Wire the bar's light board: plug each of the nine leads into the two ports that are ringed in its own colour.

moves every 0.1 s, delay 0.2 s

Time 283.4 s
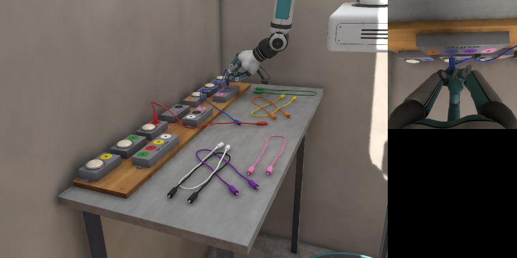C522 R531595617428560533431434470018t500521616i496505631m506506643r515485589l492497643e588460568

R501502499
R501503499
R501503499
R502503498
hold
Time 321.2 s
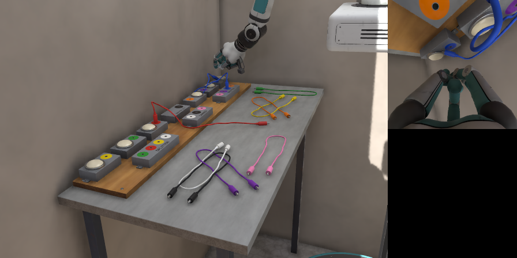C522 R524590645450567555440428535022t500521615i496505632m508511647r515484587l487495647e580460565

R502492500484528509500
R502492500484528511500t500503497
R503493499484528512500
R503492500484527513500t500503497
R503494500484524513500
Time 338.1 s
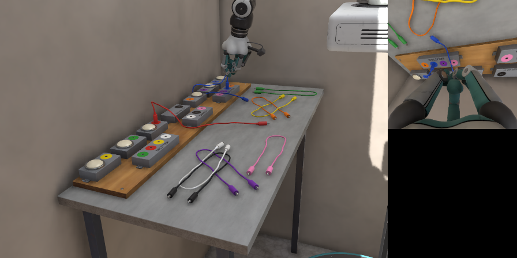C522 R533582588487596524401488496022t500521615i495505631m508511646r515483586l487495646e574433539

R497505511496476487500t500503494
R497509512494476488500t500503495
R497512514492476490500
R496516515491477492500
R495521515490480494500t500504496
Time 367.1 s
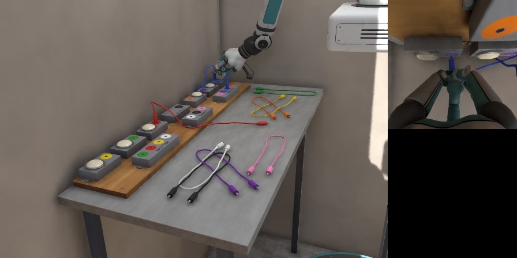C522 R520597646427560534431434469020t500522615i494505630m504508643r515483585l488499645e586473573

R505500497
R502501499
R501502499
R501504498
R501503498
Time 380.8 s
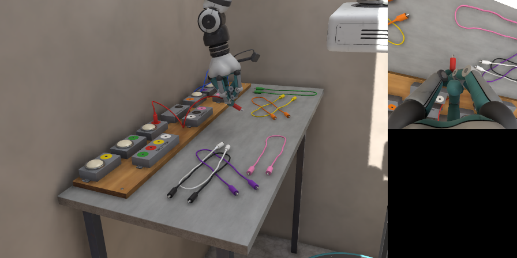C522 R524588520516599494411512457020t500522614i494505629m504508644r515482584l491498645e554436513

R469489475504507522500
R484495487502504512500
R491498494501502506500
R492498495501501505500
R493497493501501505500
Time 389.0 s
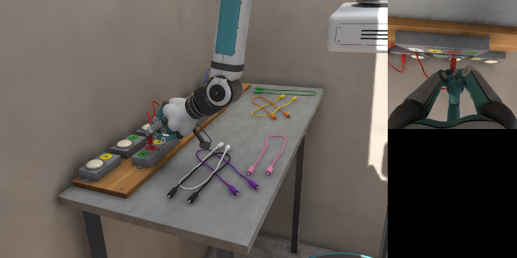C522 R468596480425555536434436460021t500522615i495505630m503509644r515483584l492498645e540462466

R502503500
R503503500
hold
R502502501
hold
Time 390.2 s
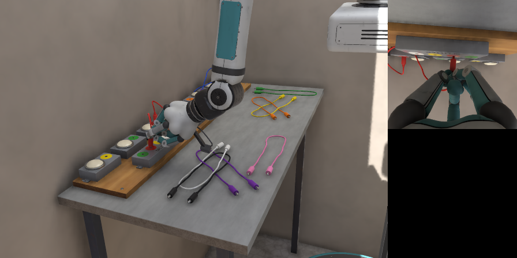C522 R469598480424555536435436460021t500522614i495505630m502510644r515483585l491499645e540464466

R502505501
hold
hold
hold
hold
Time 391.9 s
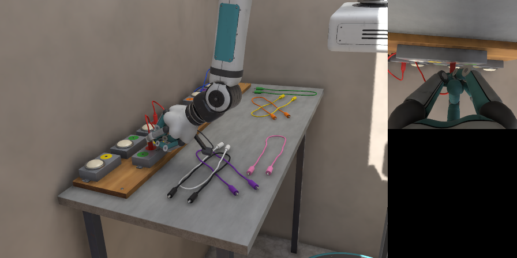C522 R469602480427559535432438461025t500522614i495504631m498517645r515483585l486506645e539466466

R498499503
R496492503
R496493503
Rt500502499
Rm490490491l513507491
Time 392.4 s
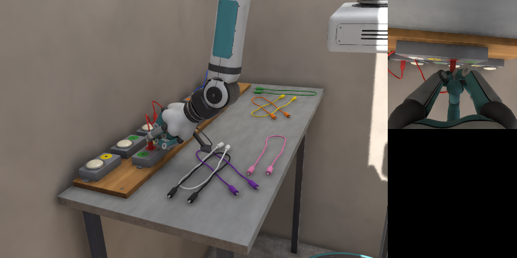C522 R468600480428560534431439461021t500522614i495505629m502511644r515482584l490500645e539464467

R501499501l512508491
Rt500503494i491500490m502503499l497499499
Ri490500488m505507500l492497500
hold
Ri490500489m505507501l494498501
Rt500503496m502500502l500499501
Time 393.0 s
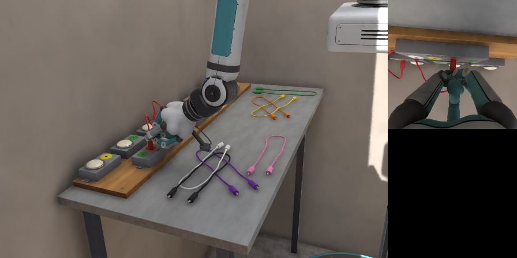C522 R468600480428560534431440461023t500522613i495505630m504512643r516483584l488498644e539463468

Rt500503497m500496502l502499501
Rm499494501l503500501
Rm499496501l502500501
hold
hold
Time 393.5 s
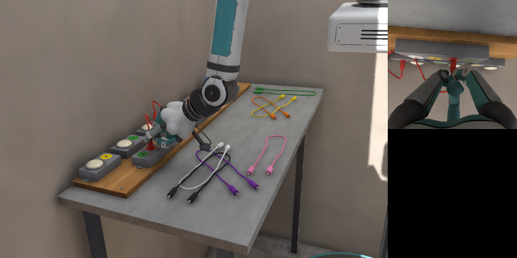C522 R468600480428560534431440461025t500522614i494505629m508514646r516482584l485496646e539463468

Rt500503496m500499500
Rt500503495
hold
R502496500t500503496
R507485498498499500500
R514471495496499499500
R522461492489499495500
R527456490482500492500
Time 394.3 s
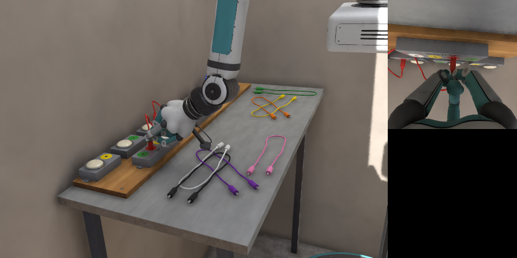C522 R469597480428561533431439461023t500522613i494505629m508512647r516482584l486496647e540461468

R529455489476501488500t500503495
R531457488472503485500
R526467491478503486500
R517481495488502490500t500503496
R509491497494501494500
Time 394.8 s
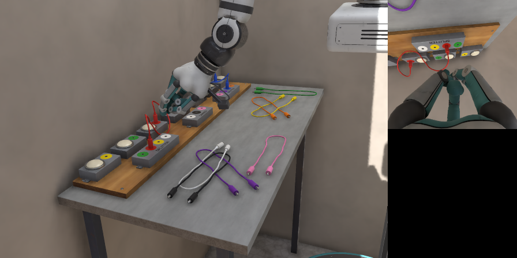C522 R482576473439579510421441483023t500522612i495505630m508512647r515483584l486496647e558432477

R506494498496501496500t500503497
R506494499497501496500
R506493499497501496500
R507493498497500496500
R507494499497500496500t500503495
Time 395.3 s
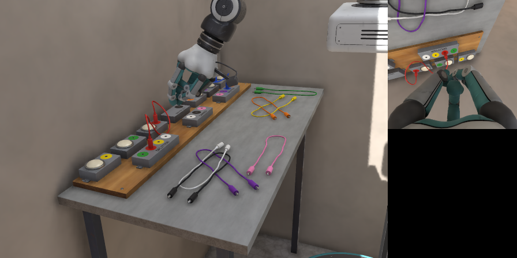C522 R488570471449586500414449493023t500522613i494505629m508512647r515482584l486496647e565425481

R507494499497501496500
R506493498496501496500
R506493496496500497500t500503496
R506493496496500497500
R507494498496501496500t500503497
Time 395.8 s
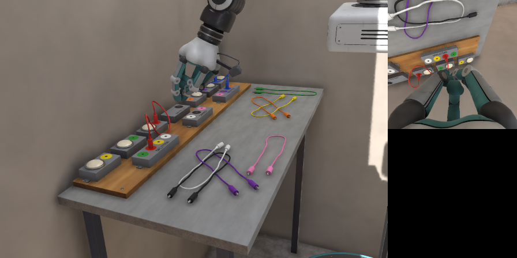C522 R491567469456590495410456496023t500522612i494505630m508512647r515482584l486496647e568422483

R513488497497501491500
R526476492497502482500
R541463485500502473500
R553455483507501469500t500503495
R554456482511498476500
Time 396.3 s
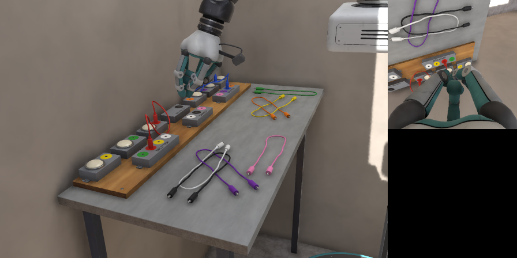C522 R495563466465593488406465500023t500522613i495505630m508511647r515483584l486496647e573419484

R551463479509495486500
R550468479505492493500t500503496
R547474480501490498500
R541483483499491500500t500503497
R532493487500493500500
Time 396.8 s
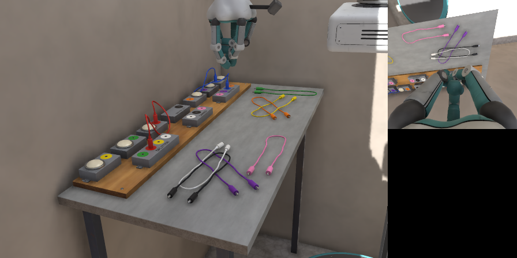C522 R522542456499600500400499493023t500522612i494505629m508511647r516482584l486496647e593410483

R520500492500495499500
R509502496
Rt500503495
hold
hold
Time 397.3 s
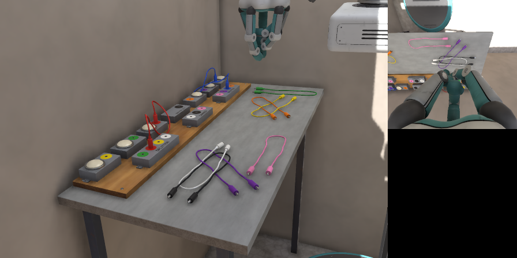C522 R536539449499600500402499482023t500522613i495505630m508511647r515483584l486496647e604408485

Rt500503496
hold
Rt500503497
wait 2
R496509507503494497500
R492519513507487494500t500503495
R487528517509480491500
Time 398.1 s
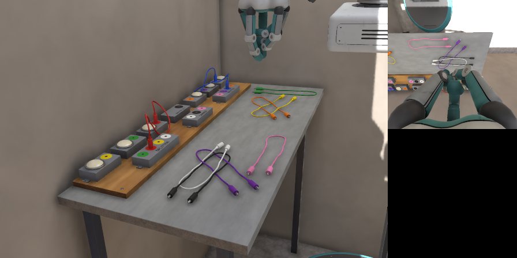C522 R536539450500600500402500481023t500522613i495505630m508511647r515483584l486496647e603408485

R486531519510474490500
R487532520510470489500t500503496
R488531519510469488500
R488531518509469487500t500503497
R488531518508470487500
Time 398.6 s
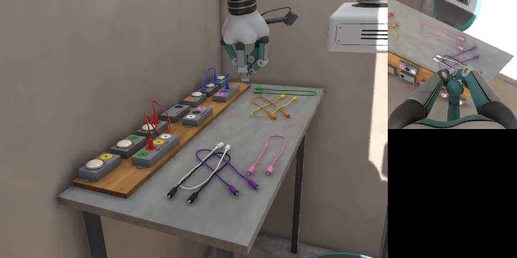C522 R530555459513597520421523443023t500522613i494505629m508511647r516482584l486496647e583415476

R489532518508470486500
R489532519508470485500
R488534519507471484500t500503495
R488535519507472483500
R488537519506472482500
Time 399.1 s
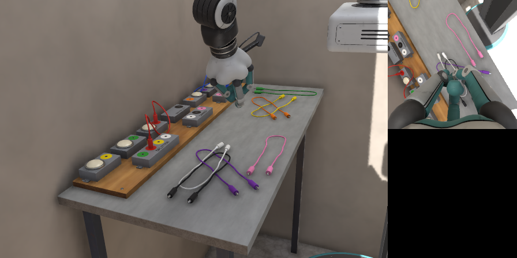C522 R523572470521587544471548417023t500522613i495505630m508511647r515483584l486496647e563430467

R488539520506473482500t500503496
R488540520505477484500
R490539518504483487500t500503497
R493533513503491492500
R496525508502497496500
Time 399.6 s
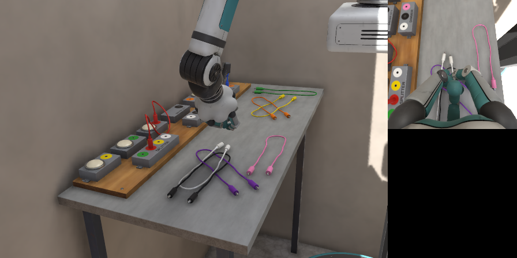C522 R516592480523575562527557422023t500522613i494505629m508511647r516482584l486496647e547453461

R498514504
Rt500503495
hold
hold
Rt500503496
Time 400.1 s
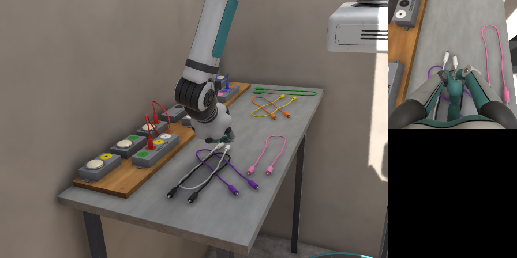C522 R514602483524572566535557425023t500522612i494505630m508511647r515483584l486496647e541466460

Rt500497508i502497505m505507500l492497500
Rt500482524i514493512
Rt500483516i511494508m505507500l492497500
Rt500487507i510496504m505507499l492497499
Rt500487505i510498503m506507500l491497500
Rt500487505i511497503m506508501l490497501
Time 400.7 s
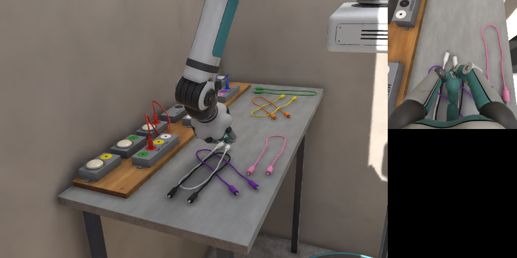C522 R514602483524572565535557425019t500510629i505498640m512517646r513483591l479493646e541465460

Rt500487504i511497503m505507501
Rt500487503i512496503
Rt500484505i512496503l498499500
Rt500475511i513496503
Rt500479510
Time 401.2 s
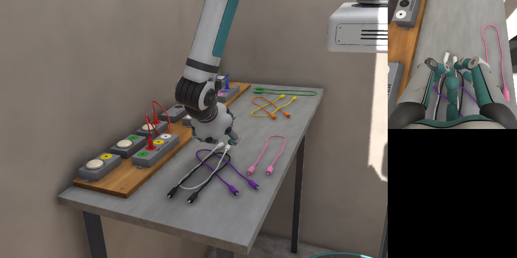C522 R514602483524572565535557425026t500491635i520493644m520527647r512483593l468490647e541465460

Rt500487506
hold
Rt500509501
Rt500512502
Rt500521495
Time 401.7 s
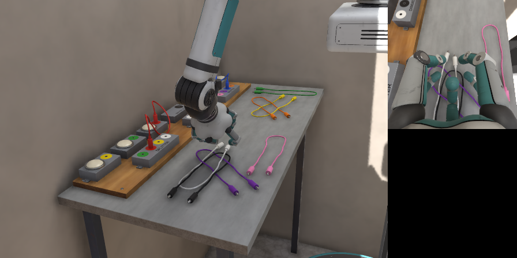C522 R514602483524572565535557425044t500466646i532489647m520528647r512483593l467489647e541465460

Rt500529483
Rt500529480
Rt500524481
Rt500519483
Rt500517483
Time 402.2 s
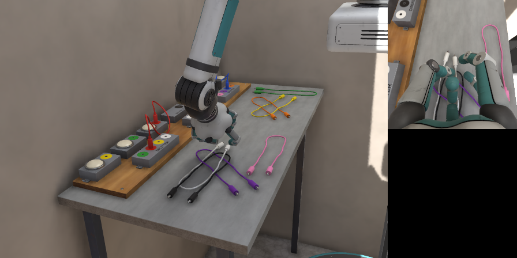C522 R514602483524572565535557425021t500500633i533489647m520528647r512483593l467489647e541465460

Rt500516483
Rt500516481
Rt500516480
Rt500516479
Rt500516479
Rt500501503i491503501m494492500l510503500
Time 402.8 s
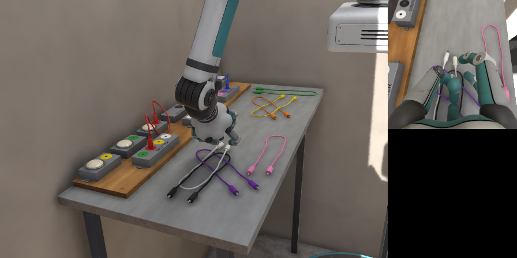C522 R514602483524572565535557425029t500513625i533489647m520528647r513486592l467489647e541465460

Rt500510484i492503501m495493501l508503501
Rt500512477i483506493m495493501l508503501
Ri483506492m495493500l508503500
Ri484505491m494492499l510503499
Ri485505490m495493499
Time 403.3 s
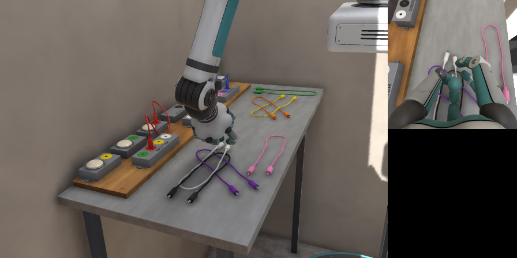C522 R514602483524572565535557425026t500518619i520494644m515521648r514486593l475492648e541465460

Ri485505489
Ri486504488
Ri487504488
Ri488504487
Ri488503487
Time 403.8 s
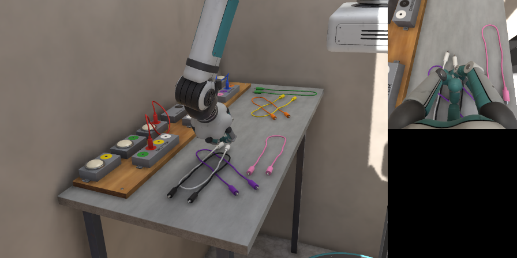C522 R514602483524572565535557425020t500518617i500500632m510513647r514486592l484495647e541465460

Ri488503487
Ri488503487
hold
R502501501499499500500
R504503503499497501500
R506509507500495501500
R508514509500494501500
R508519509500496500500
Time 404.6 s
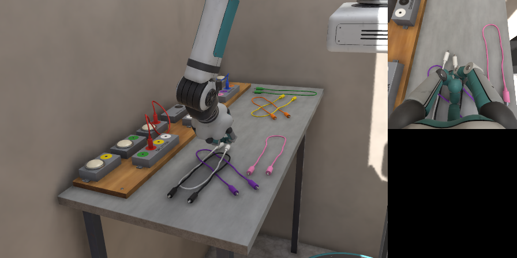C522 R514602484523572565536556425021t500519615i499502630m510513647r514486591l484495647e541465460

R506519508
R504516505i488502487
R502511502500500500500i488502487
R502507500i488503487
R502505500
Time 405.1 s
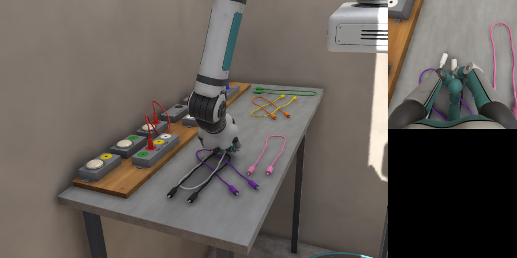C522 R517612488519572567540556428021t500519616i498502630m510513647r514486590l484495647e539471460

Rl500501500
Rm499503500l499503500
Rm498506501l497506500
Rm497508501l496507500
Rm496509502l494509501
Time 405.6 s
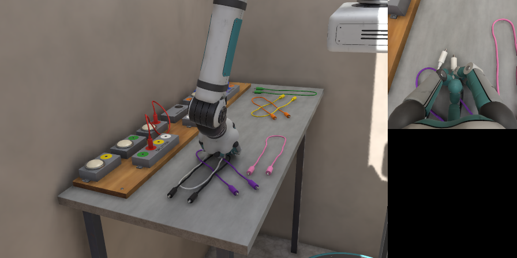C522 R517614487519572567540557428020t500520615i498503630m511511646r514486590l486493646e539473460

Rt500505496i490501494m490497499l506509499
Rt500506492i488502489m488489491l514508492
Rm489490491l512506493
R501501501i488503487m494496495l505506495
Rm494496496l504508495
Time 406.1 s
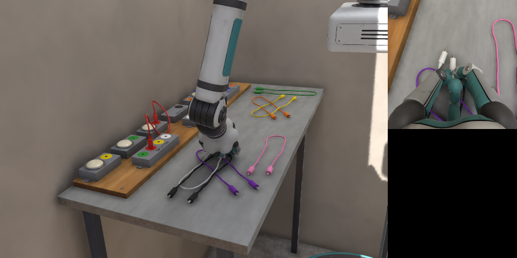C522 R517614487519572567540557428016t500519617i498502631m505508644r514486591l490497645e539473460

Rl503508496
hold
hold
hold
hold
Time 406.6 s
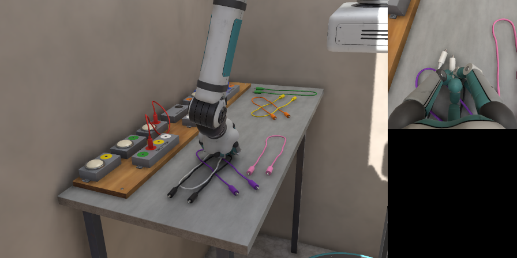C522 R517614488519572567540557428017t500519616i498503631m505508643r514486591l490497644e539474460

R501497500
R501492500
R499481501498502502500
R496471503495506505500t500506491i487502487l506505496
R492467505489512509500l506504496
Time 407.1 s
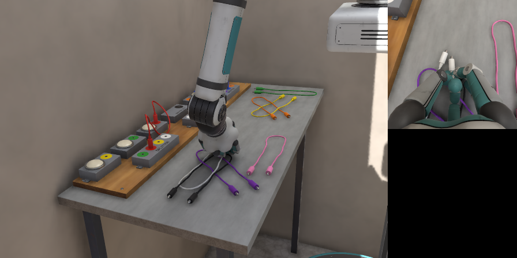C522 R517612487519572567540556428017t500520616i498503631m505509644r514486591l488499644e539472460

R489469506484518512500
R488473506482521514500t500507492i487502487l507503496
R488478506483522515500t500507491m495495496
R489482506483523516500m493494496
R489484506484523516500
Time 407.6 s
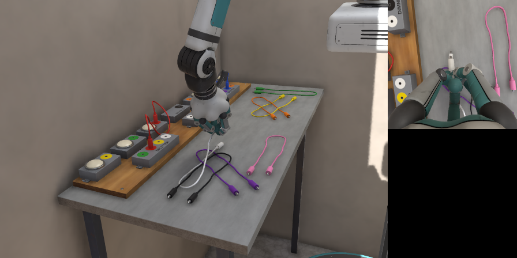C522 R511597489518589542506541409017t500519617i497503631m504509644r515485590l488500644e543452473

R488484506485523517500
R488486505485523517500
R488487505486522518500
R488488506488523519500
R487488506489523519500
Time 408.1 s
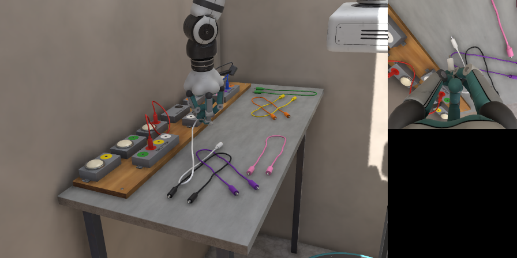C522 R504590491499599510459509409017t500520616i497503631m504509644r515486591l488499645e550438487

R487490505491522518500
R491493503494515513500
R495496501496508508500
R498498502499504505500
R499498503500504504500
